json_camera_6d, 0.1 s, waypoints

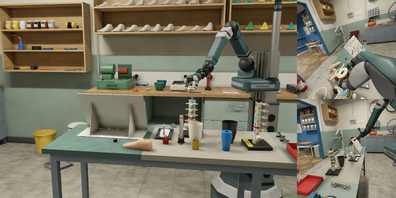R 263 -71 1748, -11 72 -69, -98 2 17, 21, tips 16 20 124, 15 69 126, 7 44 66. Base. Camera 546, 0 -98 -18
{"arm": {"position": [0.263, -0.071, 1.748], "rotation": [-0.136, -0.696, -0.705, -0.985, 0.018, 0.172], "gripper": 0.021, "thumb": [0.016, 0.020, 0.124], "index": [0.015, 0.069, 0.126], "middle": [0.007, 0.044, 0.066]}, "base": [0.000, 0.000, 0.000]}

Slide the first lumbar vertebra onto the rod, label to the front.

{"arm": {"position": [0.269, -0.050, 1.735], "rotation": [-0.128, -0.710, -0.693, -0.987, 0.020, 0.162], "gripper": 0.007, "thumb": [0.015, 0.026, 0.123], "index": [0.016, 0.064, 0.124], "middle": [0.007, 0.044, 0.066]}, "base": [0.000, 0.000, 0.000]}
